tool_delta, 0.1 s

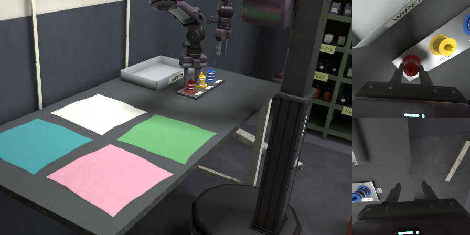R 278 575 2067, 0 100 0, 51 0 86, 56. L 112 616 1688, -1 100 0, 94 1 33, 39. Base. Camera 671, 3 43 90, 100 -8 0

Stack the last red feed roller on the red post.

R500500500 L500500500500500500517 B500500500
